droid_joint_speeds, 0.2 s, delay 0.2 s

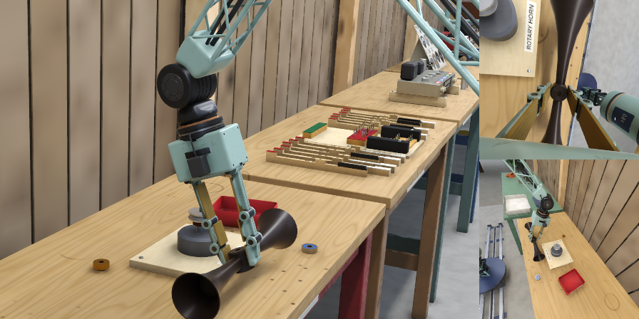R joints 17 44 99 -7 57 -102, 674 -240 950, -36 0 -93, -93 1 36, 43. Torso joints 156. Camera 145 1085 1514, 36 -90 -26, -92 -39 5

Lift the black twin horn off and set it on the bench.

[0.01, 0.05, 0.03, 0.02, -0.10, 0.02, 0.67, 0.000]
